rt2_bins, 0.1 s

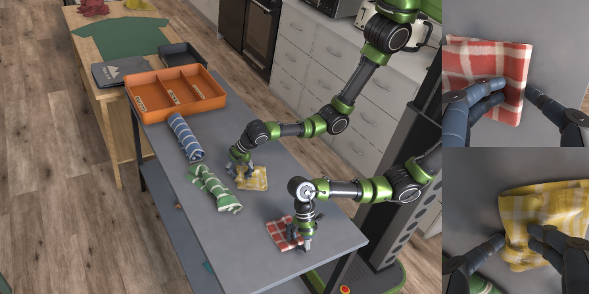R 591 -267 18, -10 5 -99, -90 42 11, 29, tips 0 -23 144, 12 24 146, -12 24 146. L 560 102 18, -1 -11 -99, 1 99 -11, 26, tips 0 21 144, 12 -22 145, -12 -22 145. Base. Camera 1160 633 1083, -35 -67 -65, -91 42 5

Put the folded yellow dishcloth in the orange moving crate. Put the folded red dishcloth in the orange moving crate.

0 127 128 128 129 129 128 241 128 130 127 128 126 127 128 126 127 128 127 128 127 128 128 237 128 127 127 128 129 128 128 129 128 128 128 128
